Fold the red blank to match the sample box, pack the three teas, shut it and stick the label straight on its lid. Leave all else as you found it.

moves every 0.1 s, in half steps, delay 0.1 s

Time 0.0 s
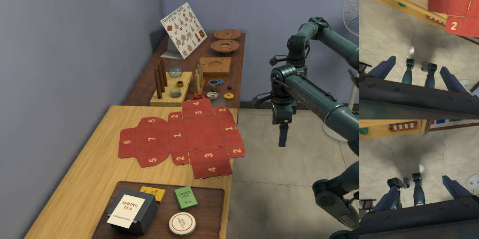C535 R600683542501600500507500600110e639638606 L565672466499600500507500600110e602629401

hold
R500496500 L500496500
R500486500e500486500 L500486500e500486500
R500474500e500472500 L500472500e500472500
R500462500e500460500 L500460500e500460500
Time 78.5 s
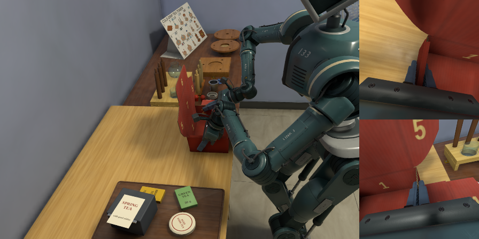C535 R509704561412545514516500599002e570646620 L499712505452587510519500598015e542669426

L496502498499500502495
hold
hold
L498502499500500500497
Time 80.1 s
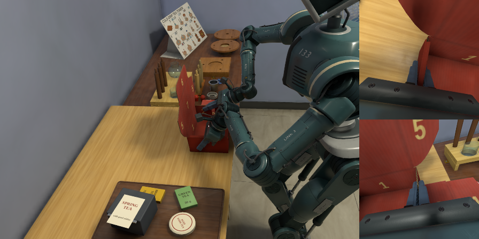C535 R509704561412545514516500599002e570646620 L498712505445583510518500598009e543670425

L494546499
L494548499
L496552500
hold
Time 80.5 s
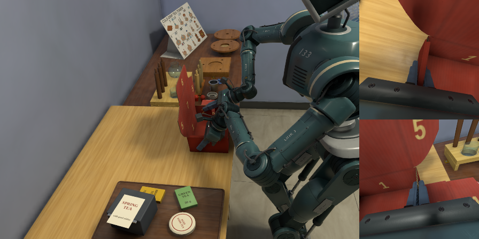C535 R509704561412545514516500599002e570646620 L498712505444582510518500598009e543670425

hold
hold
L496552500
hold
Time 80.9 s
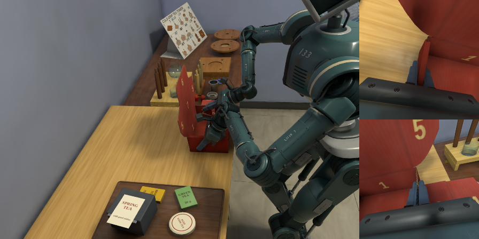C535 R509704561412545514515500599002e570647620 L498712505444582510518500598009e543670425

hold
hold
L496540498502502501500
L499528497500502496500
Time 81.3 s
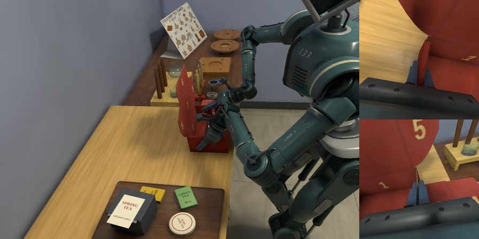C535 R509704561412545514515500599002e570647620 L498712505444582510518500598009e543670425

L499516497498502490500
L499504497500502487505
L499502497501502489500
L497502496501502498500
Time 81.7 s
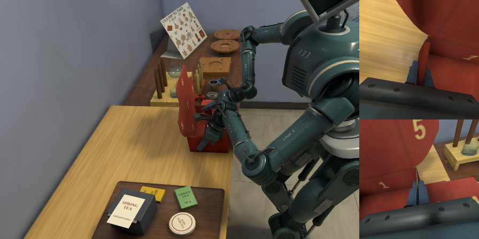C535 R509704561412545514515500599002e570647620 L499712504450586509519500598014e542669425

L494502499503500513500
L493504501504500522500
L496514500504500518500e509506491
L500526500
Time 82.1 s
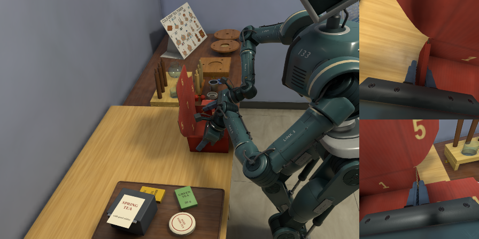C535 R509704561412545514515500599002e570646620 L497711504442581511519500598014e543670424

L503538499
L504544497
hold
hold
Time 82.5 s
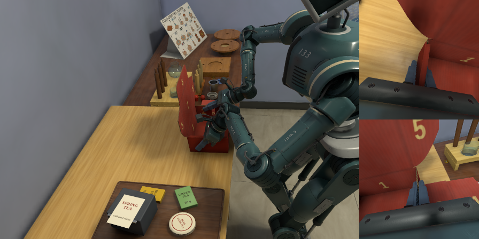C535 R509704561412545514515500599002e570646620 L497711505442581513519498598014e543670424

L500540496
hold
hold
L500542496
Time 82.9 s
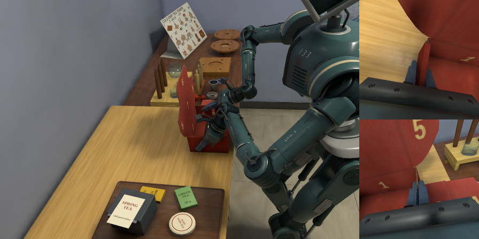C535 R509704561412545514515500599002e570646620 L498712505444582513519498598014e543670424

L500546496
L500550496
L500552496
hold
L498552495
hold
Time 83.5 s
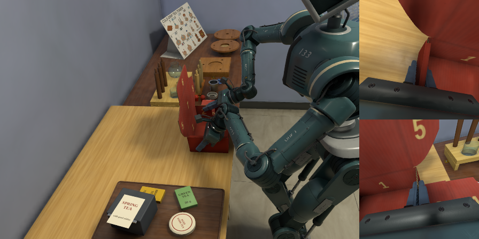C535 R509704561412545514515500599002e570646620 L498712505445582513520498598014e543670424

hold
hold
L498552495
L498554495
L498556495
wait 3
L497556494
hold
hold
L497526496497498505500
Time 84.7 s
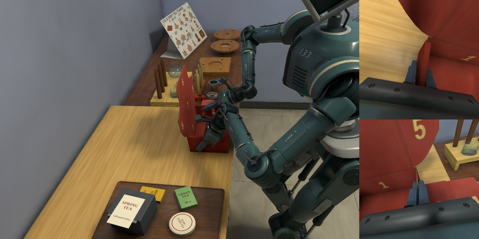C535 R509704561412545514515500599002e570646620 L498712505445583513520497598014e543670424

L498502499498500499536
L501492507497498494500
L503492511492498489500
L506496514490500484500
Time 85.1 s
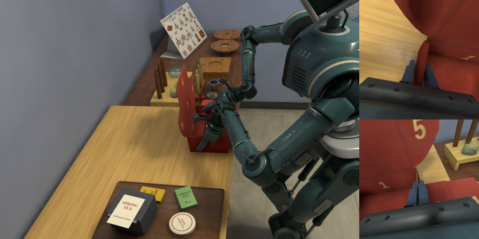C535 R509704561412545514515500599002e570646620 L499711506452587511519498598028e542669425

L506500510493500483500e486486522
L508502511496500482500
L506504510498500483500
L503502508
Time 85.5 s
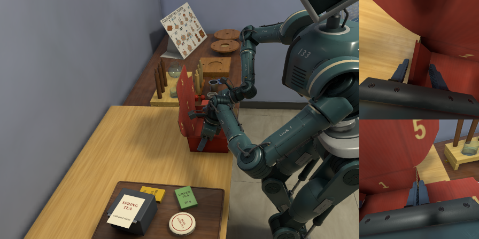C535 R509704561412545513515500599002e570646620 L501711508465593507519500598050e539667431

hold
hold
L500508496503500490500
L501510489501502485492
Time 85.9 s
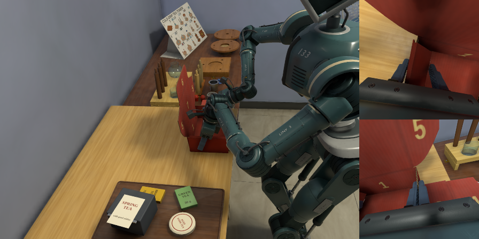C535 R509704561412545513515500599002e570646620 L501711508468595507519499598050e539667432

L498512481489498490500
L496508478478494500481
L495504484480494503500
L496502491490496502466
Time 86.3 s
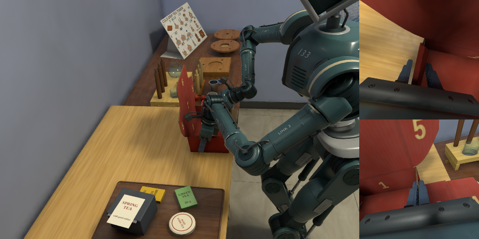C535 R509704560412545513515500599002e570646620 L501713504471596497517508598026e538666434

L496502495496498503500
L497502501500500504500
L497504505504502505500
L498508504506502505500
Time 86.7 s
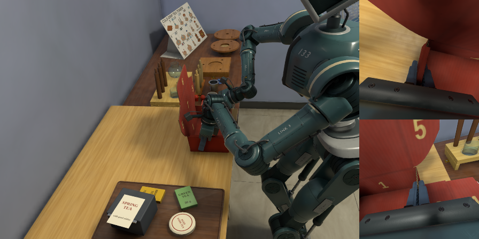C535 R509704560412545513515501599002e570646620 L500712504471596500517505598009e538666432

L496510503507502508500
L495506504510504512500
L493502505508502520500
L490502506508502529500
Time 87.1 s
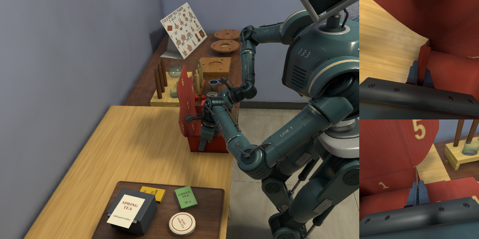C535 R509704560412545513515500599002e570646620 L500713504470595505518501598009e539667429

L490502506
hold
L493502505504504513500
hold
hold
